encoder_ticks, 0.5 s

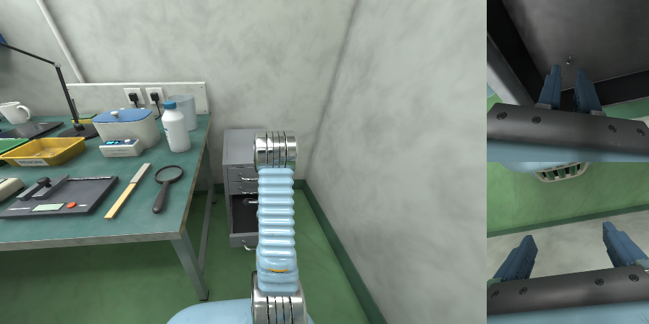R joints -48 18 12 67 -14 112 57, 311 25 860, 0 0 -100, 0 100 0, 94. L joints 85 10 3 129 -9 22 -102, 106 552 377, 0 0 -100, 47 88 0, 22. Torso joints 161. Camera -23 89 1081, 6 81 -58, 100 -7 0
1498,2256,2181,2815,1883,3319,2693,94,3011,2157,2080,3513,1951,2300,882,22,161

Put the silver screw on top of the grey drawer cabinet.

1498,2255,2181,2815,1883,3319,2693,94,2999,2226,2064,3509,1924,2235,897,22,161
